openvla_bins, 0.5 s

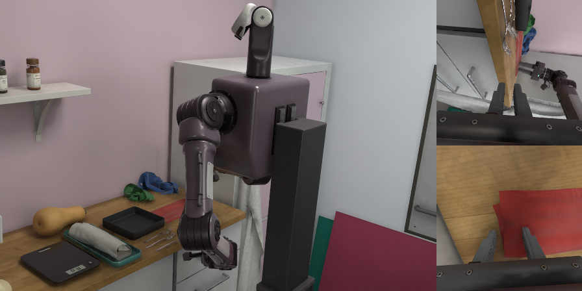R -100 239 2090, -21 93 30, -63 11 -77, 42. L -56 338 1701, -27 -7 96, 1 -100 -7, 14. Base. Camera 1708, 6 -96 -27

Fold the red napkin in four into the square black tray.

128 133 129 128 128 128 97 128 128 128 128 128 128 32 128 128 128
